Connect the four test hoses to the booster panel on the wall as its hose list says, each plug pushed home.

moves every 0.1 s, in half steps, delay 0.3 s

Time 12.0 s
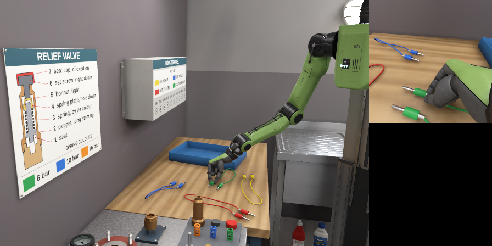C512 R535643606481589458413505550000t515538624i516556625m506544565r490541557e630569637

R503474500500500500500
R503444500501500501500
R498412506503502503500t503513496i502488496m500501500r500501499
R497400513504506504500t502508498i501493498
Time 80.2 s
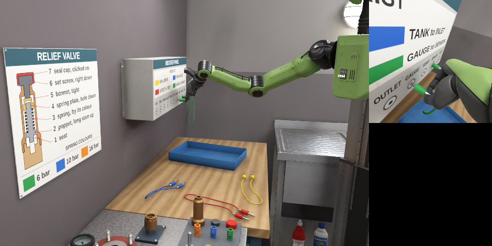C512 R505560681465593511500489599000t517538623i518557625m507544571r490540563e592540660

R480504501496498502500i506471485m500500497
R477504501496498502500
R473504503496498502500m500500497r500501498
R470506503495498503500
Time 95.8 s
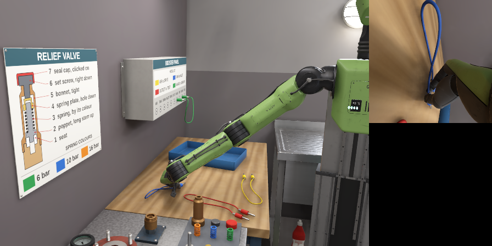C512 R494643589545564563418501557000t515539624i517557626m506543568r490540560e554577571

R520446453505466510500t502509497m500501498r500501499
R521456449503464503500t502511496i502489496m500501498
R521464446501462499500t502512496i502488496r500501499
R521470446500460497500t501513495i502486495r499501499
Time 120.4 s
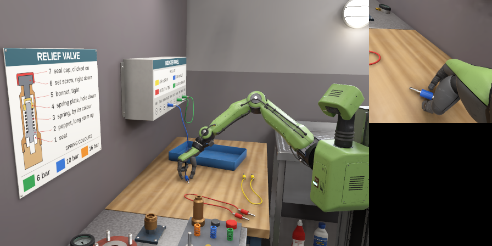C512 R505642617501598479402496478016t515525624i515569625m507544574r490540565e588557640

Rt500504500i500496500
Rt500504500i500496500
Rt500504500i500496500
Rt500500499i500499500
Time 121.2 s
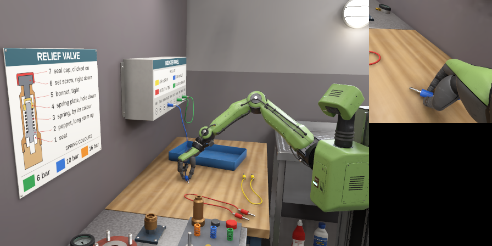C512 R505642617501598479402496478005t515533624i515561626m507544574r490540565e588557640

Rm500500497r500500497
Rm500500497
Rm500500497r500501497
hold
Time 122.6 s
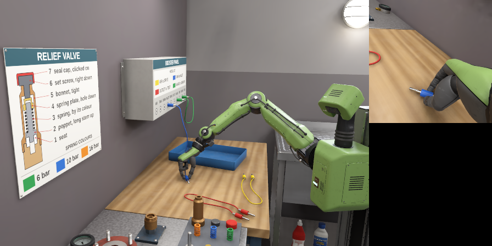C512 R505642617501598479402496478003t515535624i516560625m507545563r490543556e588557640

R507432468500492518500
R502438456504492511500
R499452459506494505500
R500474476
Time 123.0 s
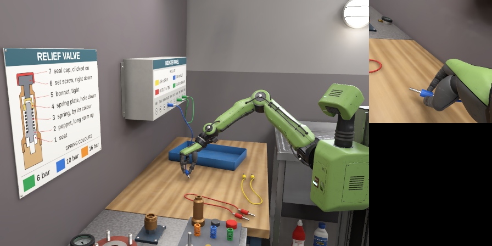C512 R505633616489597477404484476003t515534624i516560625m507545562r490543556e594556644

hold
hold
hold
hold
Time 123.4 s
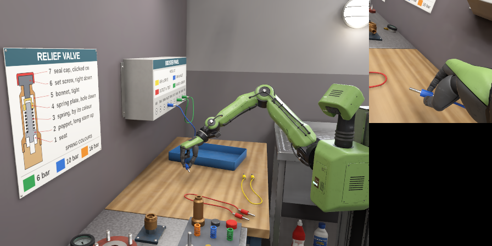C512 R505625609486597479406481472003t515534624i516560625m507545562r490543556e597549640

hold
R500498500
R500494500t503513496
R500488500e499486499
R500480500e499478499
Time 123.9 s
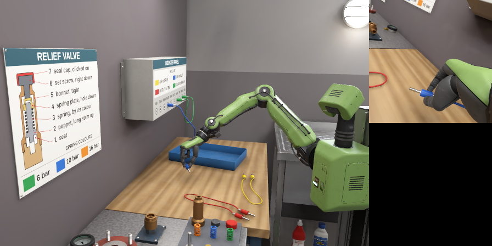C512 R505625609487597479406481472003t515534624i516560625m507545562r490543556e597549640

R500472500e499470499
R501468499e500466500
R500460500e500460500
R501454499e500456500
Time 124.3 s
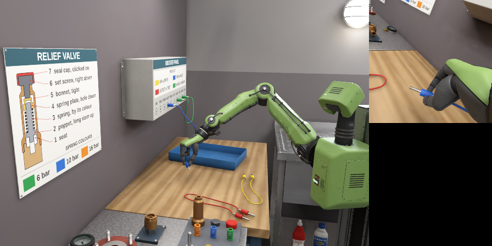C512 R505622609487597479406481472003t516534624i516560625m507545562r490543556e597547640

R500448500e501452499
R500444500e501450499
R500444500e501450499
R501448499e501452499
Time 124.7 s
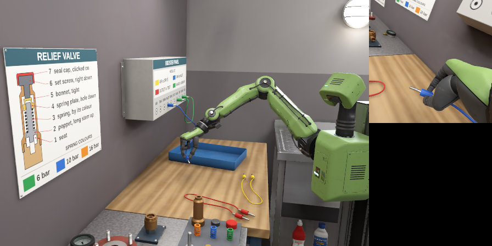C512 R505613609487597479406481472003t516534624i516560625m507545562r490543556e597539640

R501450499e501452499
R501454499t501513496e500454500
R501454501e500454500
R501452501e500454500
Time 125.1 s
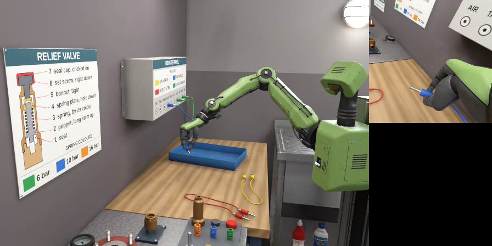C512 R505602609486597479406481472003t516534624i516560625m507545562r490543556e597528640

R500450500e500452500
R501452499e501452499
R501452499503500500500e500452500
R500450500e500452500
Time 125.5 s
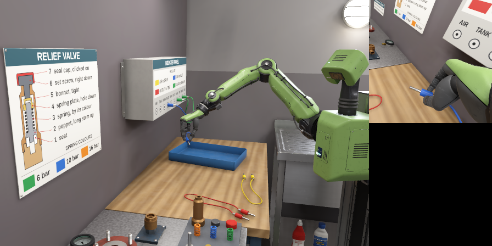C512 R505592609487597479406481472003t516535624i516560625m507545562r490543556e597519640

R501454501e500454500
R503454500e501454501
R503452500e501454501
R500448500e501452499
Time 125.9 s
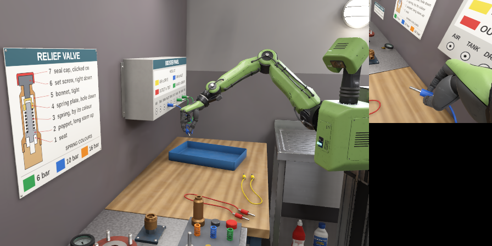C512 R505582609486597479406481471003t516535624i516560625m507545562r490543556e597508640

R500448500e501452499
R501454499e500454500
R503454500e501454501
R501452501e501454501
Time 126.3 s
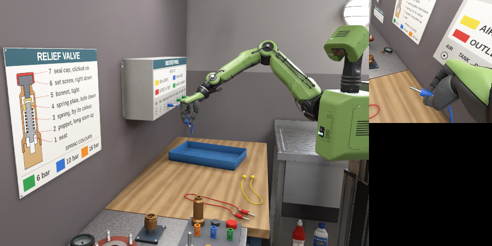C512 R505572609486597479406481471003t516535624i516560625m507545562r490543556e597498640

R501450501e501454501
R501452499e500454500
R501450499e501452499
R501450499e500452500
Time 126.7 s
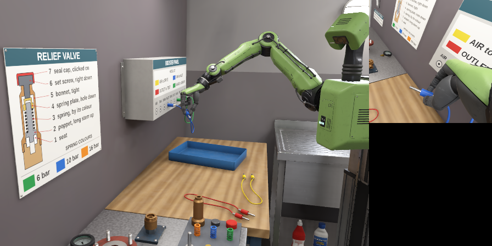C512 R505562609486597479406481471003t516535624i516560625m507545562r490543556e597488640

R501450501e501452501
R501452501t500513496e501454501
R501452501e500454500
R501450499e500452500
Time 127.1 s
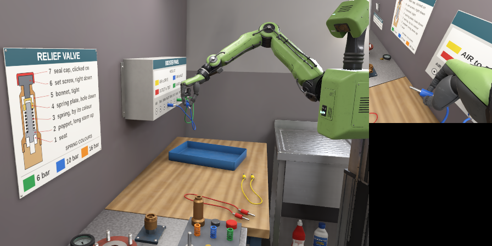C512 R505552609486597479406481471003t516535624i516560625m507545562r490543556e597478640

R501450499e500452500
R501452499e500454500
R501452501e500454500
R501454501e500454500
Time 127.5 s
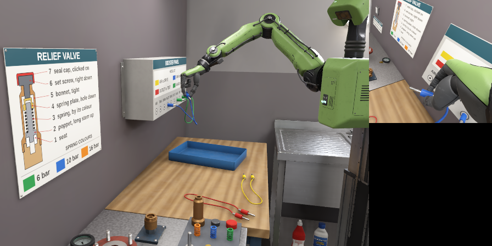C512 R505542609486597479406481471003t515535624i516560625m507545562r490543556e597468640

R500456500e500454500
R501460499e499456501
R501466499e499462501
R501474499e499472501
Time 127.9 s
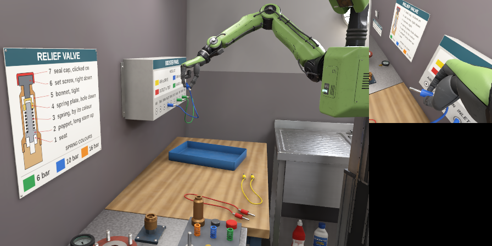C512 R505532609486597479406481471003t515535624i516560625m507545562r490543556e597459640

R500482500e500482500
R500488500
hold
R500496500
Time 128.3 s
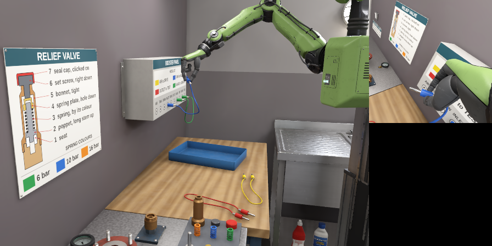C512 R505526609487597480406481471003t515535624i516560625m507545562r490543556e597450640

hold
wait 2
R500492500e500492500
R500478500e500478500
R500462500500500500500e500462500
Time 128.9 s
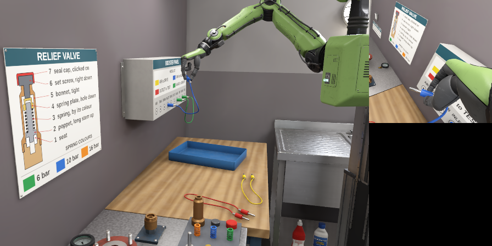C512 R505525609487597480406481471003t515535624i516560625m507545562r490543556e597449640

R501452499e501456499
R501448499e503454500
R501454499e500454500
R500468500e499466501
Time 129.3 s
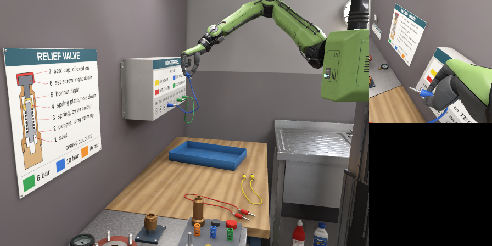C512 R505520609487597480406481471003t515535624i516560625m507545562r490543556e597445640

hold
hold
hold
hold
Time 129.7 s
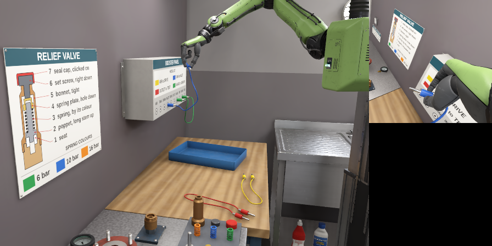C512 R505511609486597480406481471003t515535624i516560625m507545562r490543556e597436640

hold
R506508502493506505500t502513495i501489496
R509518508486514509500
R514528515481520513500
R518532519477524514500
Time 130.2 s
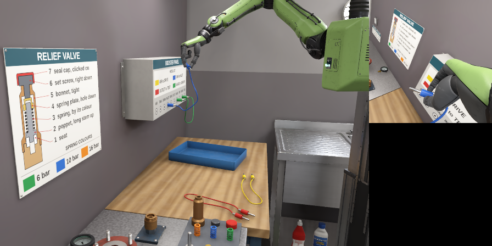C512 R505512609487597479406481471003t515535624i516560625m507545562r490543556e597436640

R521536519475526516500
R522538517475528516500
R524538516477528514500
R525540517475528513500
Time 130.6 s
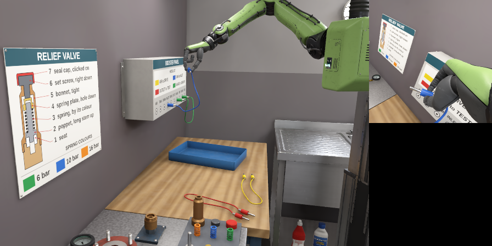C512 R507517611475592470405470487003t516535623i516561625m507545562r490543556e602444650

R527540518477528511500
R527538518477530511500
R526536515478530510500
R525536511478530510500
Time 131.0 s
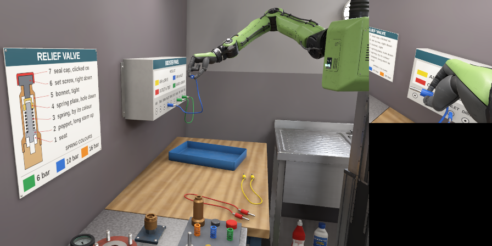C512 R511524615459583461409460511003t516535623i516561625m507545562r490543556e610462664

R522536509479532508500
R517536507478532507500
R513534506478532504500
R509532502479532503500
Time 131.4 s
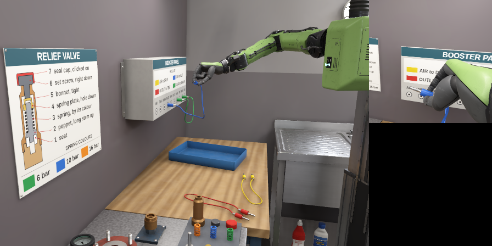C512 R516532618444572459417458537003t516535623i516561625m507545562r490543556e620488671

R504532498479534500500
R500530494477534496500
R492526491477532493500
R488522489478530489500
